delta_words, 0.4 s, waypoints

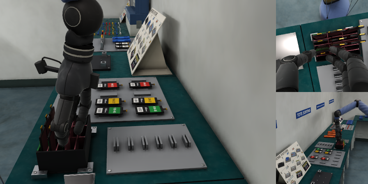R -160 325 540, -21 98 2, 14 1 99, 35, tips 0 -30 176, 15 32 178, -15 24 176. Camera 416, 0 39 92, 100 0 0

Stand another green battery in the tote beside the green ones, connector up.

R down 1 open 9t500495500i500504500m500505500
